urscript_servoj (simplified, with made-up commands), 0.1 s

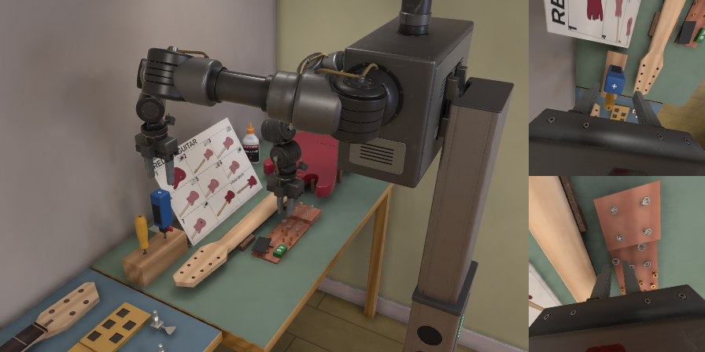R joints 68 13 -116 92 -60 -22 79, 413 -113 50, 0 0 -100, -100 1 0, 21. L joints 96 15 -116 66 -70 15 52, 630 202 273, 0 0 -100, -100 2 0, 60. Torso joints 935. Base. Camera -230 1084 951, 45 -75 -49, -86 -51 -1
right: servoj([1.1924, 0.2291, -2.0164, 1.6086, -1.0485, -0.3874, 1.3724])
right: rq_move(206)
left: servoj([1.6780, 0.2618, -2.0263, 1.1596, -1.2169, 0.2635, 0.9034])
left: rq_move(116)
set_torso([0.935])
set_base([0.000, 0.000, 0.0000])

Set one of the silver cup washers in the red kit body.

left: servoj([1.6750, 0.2571, -2.0336, 1.1338, -1.2133, 0.2697, 0.8855])
set_base([0.000, 0.000, -0.0005])
